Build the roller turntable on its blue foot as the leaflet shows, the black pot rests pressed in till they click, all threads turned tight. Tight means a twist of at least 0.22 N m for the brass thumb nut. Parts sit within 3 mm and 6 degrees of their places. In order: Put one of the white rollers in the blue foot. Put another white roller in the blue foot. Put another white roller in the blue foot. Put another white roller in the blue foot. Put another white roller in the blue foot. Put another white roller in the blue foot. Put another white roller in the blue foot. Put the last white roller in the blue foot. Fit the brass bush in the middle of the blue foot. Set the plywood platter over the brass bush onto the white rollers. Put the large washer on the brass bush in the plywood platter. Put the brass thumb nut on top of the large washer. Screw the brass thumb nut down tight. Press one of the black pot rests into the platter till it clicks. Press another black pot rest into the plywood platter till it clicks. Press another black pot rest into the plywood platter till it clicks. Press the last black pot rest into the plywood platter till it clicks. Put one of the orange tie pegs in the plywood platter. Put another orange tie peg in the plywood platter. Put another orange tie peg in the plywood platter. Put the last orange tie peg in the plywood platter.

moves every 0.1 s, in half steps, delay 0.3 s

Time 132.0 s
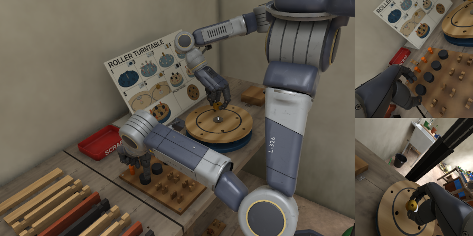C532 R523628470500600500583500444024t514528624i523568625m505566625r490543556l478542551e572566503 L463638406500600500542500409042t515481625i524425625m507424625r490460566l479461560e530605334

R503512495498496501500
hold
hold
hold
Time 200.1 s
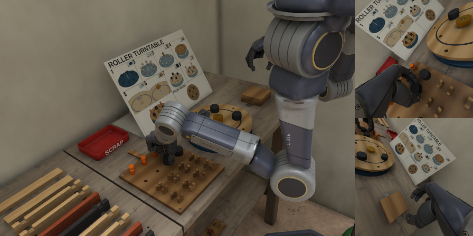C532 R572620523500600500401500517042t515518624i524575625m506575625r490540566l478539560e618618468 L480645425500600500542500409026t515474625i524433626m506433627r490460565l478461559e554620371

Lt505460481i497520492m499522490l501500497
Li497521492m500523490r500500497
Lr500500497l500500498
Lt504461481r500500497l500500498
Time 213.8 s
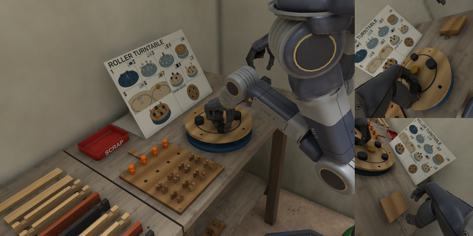C532 R572620524500600500401500517042t515518624i524575625m506575625r490540566l478539560e618618468 L525635448500600500542500409022t514472623i523436625m504434625r490457556l478459551e578614368

hold
L499498496
L499502496t504469488i498517494m501517493
Lt501489497i499506498m501506498
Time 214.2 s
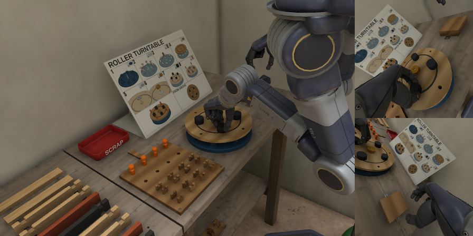C532 R572620524500600500401500517042t515518624i524575625m506575625r490540566l478539560e618618468 L525635448500600500542500409022t514471623i523436626m504434625r490457556l478459551e579614368

Lt500501500i500499500m500499500
Lt500501500i500497500m499498500
Lt500502499i500497500m499497500
Lt500503499i499496500m500496500
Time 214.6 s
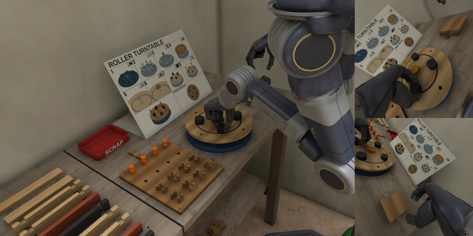C532 R572619523500600500401500517042t515518624i524575625m506575625r490540566l478539560e618618468 L525635447500600500542500409024t515473624i524435625m504433625r490457556l478459551e579614368

L501500498m500497500
Lt500502501m501500500r500501502l500501502
L501498498i500499500m502501500r500503503l500501504
L501484498t501500501r500502506l500501503
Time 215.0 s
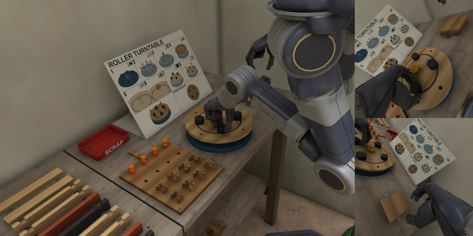C532 R572620523500600500401500517042t515518624i524575625m506575625r490540566l478539560e618618468 L524635447500600500542500409032t514476623i523431626m503429625r490457556l478459551e579614368

L498468499t501497501i501502500m502502500r500501508l501501506
L483464498t501491499i500506499m501505499r500500505
L464470495502500501500t500498500i500502500m501502500r500500504
L434484493503500503500
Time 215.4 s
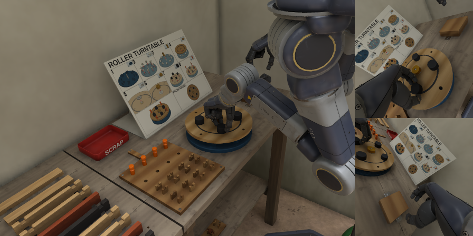C532 R572620523500600500401500517042t515518624i524575625m506575625r490540566l478539560e618618468 L524632447500600500542500409032t515477624i523430626m506430625r490460563l478460556e576615369

L408496489501500504500
L394500489501500504500
L387502488503500505500
L387502488506500507500
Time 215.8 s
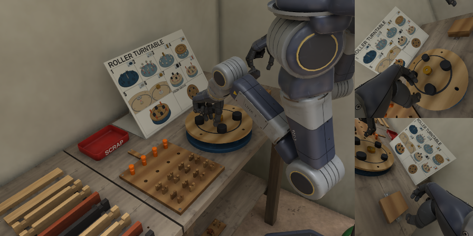C532 R572620523500600500401500517042t515518624i524575625m506575625r490540566l478539560e618618468 L513628447498600501542502409027t515474624i523432626m507432625r490460566l479461559e565618370

L394504489e419492482
L417518491503500505500e445492486
L442534492e481498492
L472536497e506500500
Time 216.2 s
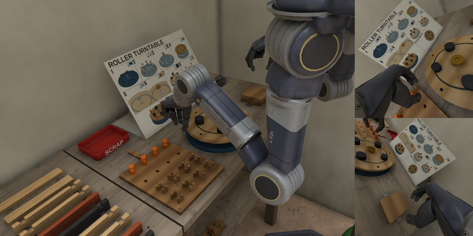C532 R572620523500600500401500517042t515518624i524575625m506575625r490540566l478539560e618618468 L488628445494600503542505409028t515475624i523432626m507432625r490460566l479461559e544619369

L491528498e515502502
L502516499
hold
hold
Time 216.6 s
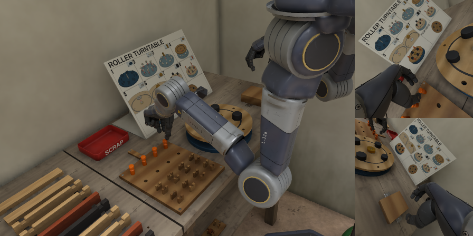C532 R572619523500600500401500517042t515518624i524575625m506575625r490540566l478539560e618618468 L477635444493600504542507409028t515475624i523432626m507432625r490460566l479461559e537618367

hold
L499516498
L499532498
L501534498
L501526498t500497500i500505500m500504500
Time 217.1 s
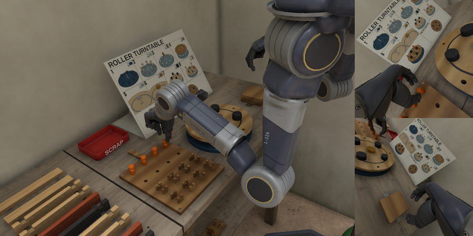C532 R572620523500600500401500517042t515518624i524575625m506575625r490540566l478539560e618618468 L477636444493600504542507409028t515475624i523432626m507432625r490460566l479461559e539618367

L501514498t500496500i500506500m500505500
Lt500496500i500506500m500505500
Lt500496500i500506500m500505500
Lt500496500i500506500m500505500
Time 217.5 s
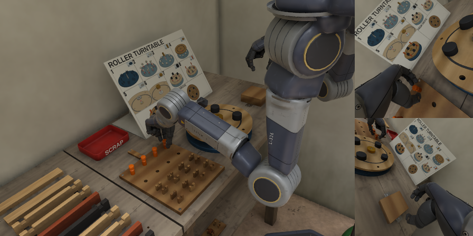C532 R572620523500600500401500517042t515518624i524575625m506575625r490540566l478539560e618618468 L477643443493600504542507409026t515474624i523433626m507433625r490460566l479461559e543619368

Lt500496500i500506500m500505500
Lt500496500i500506500m500505500
Lt500496500i500506499m500505500
Lt499500500i500502499m500506500
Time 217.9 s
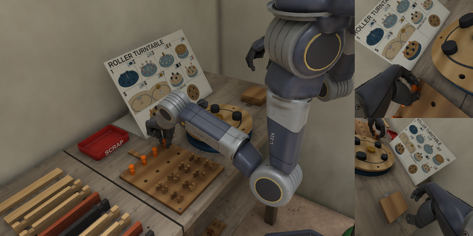C532 R572620523500600500401500517042t515518624i524575625m506575625r490540566l478539560e618618468 L477644443493600504542507409012t515468624i523442626m507441625r490460566l479461559e544619368

Lt500496499i499503499m499502499r500499499
Lt501493498i499503499m499502498r500500497l500500498
Lt501494498m500501498
Lr500500497l500500497
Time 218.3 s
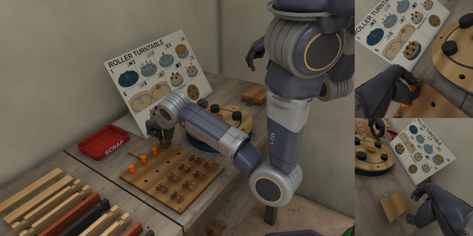C532 R572620523500600500401500517042t515518624i524575625m506575625r490540566l478539560e618618468 L477643444492600504542507409007t515467625i524447626m507445626r490460566l479461559e543619368

Lr500500497
Ll500499498
hold
Lm499503499r500499498l500499498
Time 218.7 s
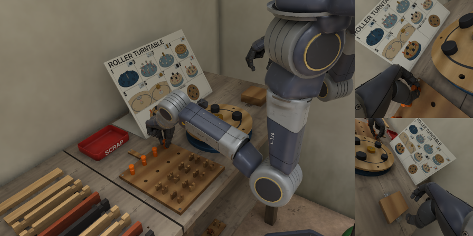C532 R572620523500600500401500517042t515518624i524575625m506575625r490540566l478539560e618618468 L477644443493600504542507409006t515466624i524447626m507444625r490460563l479461557e544619368

L501496498
L499482498t500495499
L499462498r499499499
L504434501
L514414507
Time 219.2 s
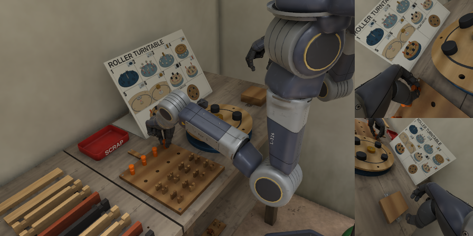C532 R572620523500600500401500517042t515518624i524575625m506575625r490540566l478539560e618618468 L477643443493600504542507409005t515466624i524447626m506444625r490459560l478459554e544619368

L539422521r500499499
L566446539
L588472553t501494498m500503498l501500499e487498512
L601490560i499504499e493500514
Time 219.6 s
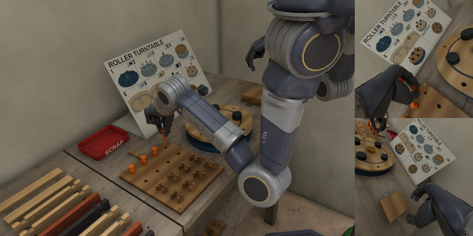C532 R572620523500600500401500517042t515518624i524575625m506575625r490540566l478539560e618618468 L478630444492600504542507409005t515466624i524447626m506445625r490459559l478459554e535618367

L604498564r500500499e491498521
L604502564e481496530
L603500562e469492539
L603500562e460486552
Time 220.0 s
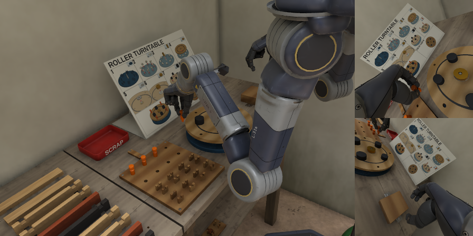C532 R572620523500600500401500517042t515518624i524575625m506575625r490540566l478539560e618618468 L496623455492600504542507409005t515465624i524447626m506445625r490458558l479459553e532617369

L603500562
L599500561
L584506550
L565516537
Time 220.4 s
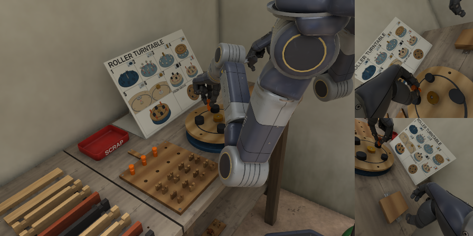C532 R572620523500600500401500517042t515518624i524575625m506575625r490540566l478539560e618618468 L519623470492600504542507409005t515465624i524447626m506445625r490458558l479459553e526615378

L536524519
L514526505
L503518497
hold
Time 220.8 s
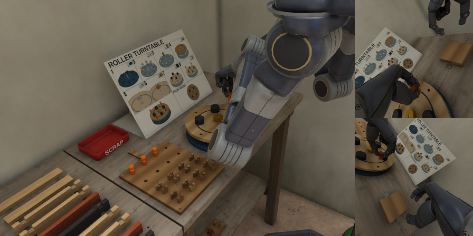C532 R572620524500600500401500517042t515518624i524575625m506575625r490540566l478539560e618618468 L537625481492600504542507410005t515465624i524447626m506445625r490458558l479459553e522612392

hold
hold
L502500499
L504504499
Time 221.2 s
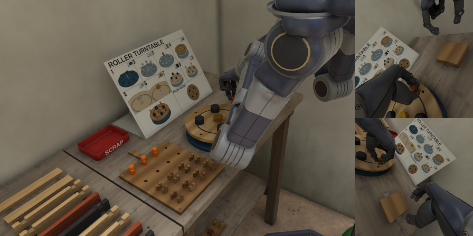C532 R572620523500600500401500517042t515518624i524575625m506575625r490540566l478539560e618618468 L539629482492600504542507409005t515465624i524447626m506445625r490458558l479459553e524613391

L504510499
L503518497
L499520498
L499516498
L499508498t500494498m500502499
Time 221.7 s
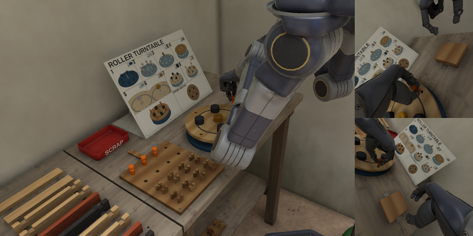C532 R572620523500600500401500517042t515518624i524575625m506575625r490540566l478539560e618618468 L540631483492600504542507409005t515465624i524447626m506445625r490458558l479459553e525613390

hold
hold
hold
L499498498
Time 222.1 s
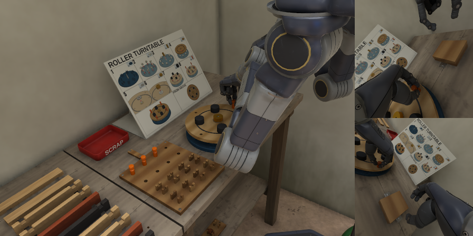C532 R572620523500600500401500517042t515518624i524575625m506575625r490540566l478539560e618618468 L539634482492600504542507409005t515465624i524447626m506445625r490458558l479459553e525614389

L498498501
hold
hold
L499500498t500495499i499503499
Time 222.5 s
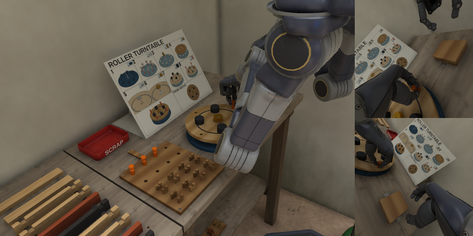C532 R572620523500600500401500517042t515518624i524575625m506575625r490540566l478539560e618618468 L539634483492600504542507409005t515465624i524447626m506445625r490458558l479459553e525614389

Lt500498500i500501500m500501500
Lt500501500i500499500m500499500
Lt500502500i500498500m500498500
Lt500503500i500496500m500496500
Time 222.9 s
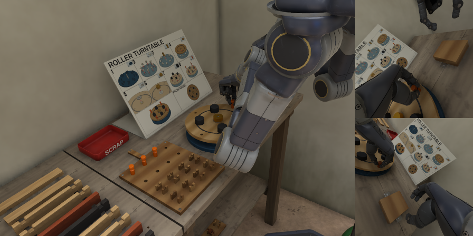C532 R572620523500600500401500517042t515518624i524575625m506575625r490540566l478539560e618618468 L539634483492600504542507409005t514466624i523447626m506444625r490458558l479459553e525614389

Lt500504500i500495500m500495500
Lt501506500i500488500m500492500r500500502l500501502
Lt501503500i500491499
Lr500501506l500501505
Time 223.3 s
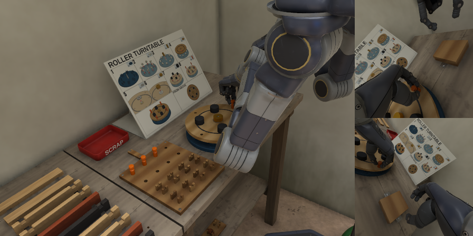C532 R572620523500600500401500517042t515518624i524575625m506575625r490540566l478539560e618618468 L539634483492600504542507409011t514468624i524444626m506441625r490458558l479459553e525614389

Li500498500
L501496498r500501505l501501504
L501482498r500500502l500500502e488492511
L499466496t500502500i500498500m500497500r500500502l500500501e482488517
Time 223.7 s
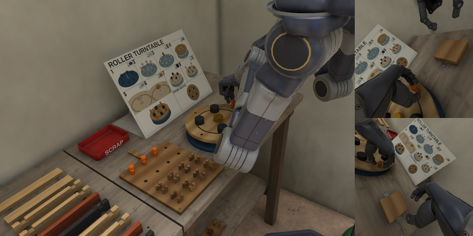C532 R572620523500600500401500517042t515518624i524575625m506575625r490540566l478539560e618618468 L539634483492600504542507409023t515472624i524435625m506434625r490459562l478460557e525614389

L489460488
L476460479t500502500m500498500
L449476464
L426492447
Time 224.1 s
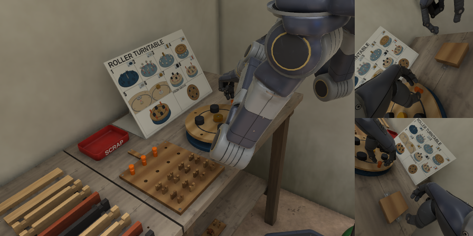C532 R572620523500600500401500517042t515518624i524575625m506575625r490540566l478539560e618618468 L539629483492600504542507409026t515473624i524433626m506433625r490459566l478461559e523612391

L412500434
L405500430
L403500430e545514445
L404500432e539508459
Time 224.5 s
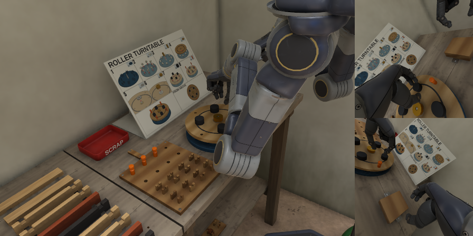C532 R572620523500600500401500517042t515518624i524575625m506575625r490540566l478539560e618618468 L526625474493600504542507409028t515474624i524432625m506431625r490459566l478461559e524614384

L403500430e532506473
L403500428e520504482
L403500430e502500485
L403502430e486496485
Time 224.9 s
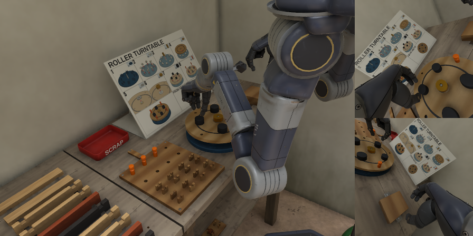C532 R572620523500600500401500517042t515518624i524575625m506575625r490540566l478539560e618618468 L504625459493600505542507409028t515474624i524432625m506431625r490459566l478461559e535618371

L406504432499498502500e477494483
L413510436
L433530451
L458548468
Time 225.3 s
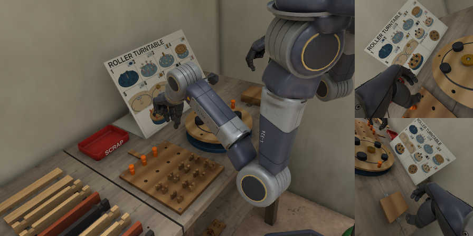C532 R572620523500600500401500517042t515518624i524575625m506575625r490540566l478539560e618618468 L482625443493600504542507410028t515474624i524432625m506431625r490459566l478461559e536618367

L481546484
L495532495
L501516498
hold
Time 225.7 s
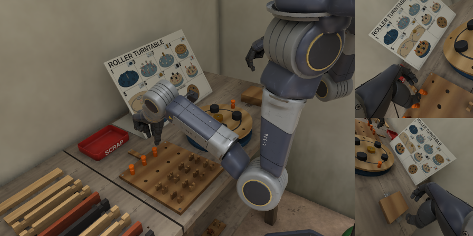C532 R572620523500600500401500517042t515518624i524575625m506575625r490540566l478539560e618618468 L469633434492600504542507410028t515474624i524432625m506431625r490459566l478461559e536618365

hold
hold
L500516500
L500532500
L502534499
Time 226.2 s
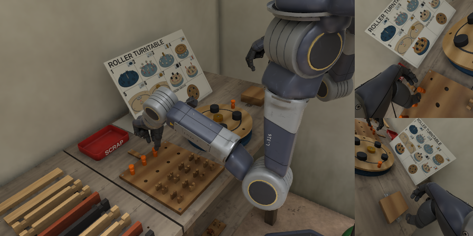C532 R572620523500600500401500517042t515518624i524575625m506575625r490540566l478539560e618618468 L469636434492600504543507410028t515474624i524432625m506431625r490459566l478461559e538618365

L502526499t500496500i500505500m500504500
L501514498m500505500
Lt500496500i500506500m500505500
Lt500497500i500506500m500505500
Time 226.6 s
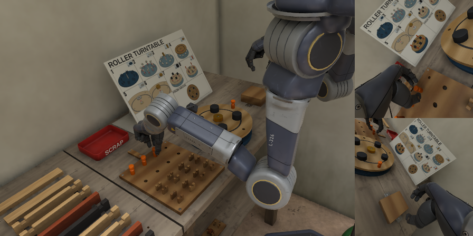C532 R572620523500600500401500517042t515518624i524575625m506575625r490540566l478539560e618618468 L469642434492600504542507410028t515474624i524432625m506431625r490459566l478461559e541619366

Lt500497500i500506500m500505500
L502498499500502500500t500497500i500506500m500505500
Lt500497500i500506500m500505500
Lt500496500i500506500m500505500
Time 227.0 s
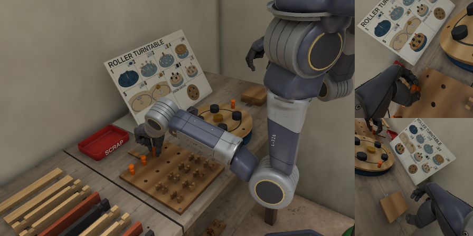C532 R572620523500600500401500517042t515518624i524575625m506575625r490540566l478539560e618618468 L469644434492600504543507410017t515470624i524439626m506438625r490459566l478461559e542619367

Lt500496500i500505499m500505500
Lt499500500i500503499m500501500
Lt500495499i499503499m500502499r500500499
Lt501492498i499504499m500503498r500500497l501500497
